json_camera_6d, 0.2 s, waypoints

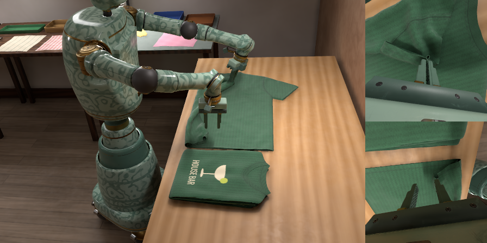R 123 15 1568, 4 82 57, -100 0 6, 41. L 257 -222 1976, -24 77 59, 69 -30 66, 4. Base. Camera 993, -10 -82 -56
{"right": {"position": [0.123, 0.015, 1.568], "rotation": [-0.048, 0.572, -0.819, -0.998, 0.003, 0.060], "gripper": 0.041}, "left": {"position": [0.257, -0.222, 1.976], "rotation": [-0.688, -0.564, 0.457, 0.685, -0.299, 0.664], "gripper": 0.004}, "base": [0.000, 0.000, 0.000]}

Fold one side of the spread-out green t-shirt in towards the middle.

{"right": {"position": [0.108, 0.030, 1.594], "rotation": [-0.104, 0.571, -0.815, -0.993, -0.009, 0.121], "gripper": 0.041}, "left": {"position": [0.257, -0.222, 1.976], "rotation": [-0.688, -0.564, 0.457, 0.686, -0.299, 0.663], "gripper": 0.006}, "base": [0.000, 0.000, 0.000]}
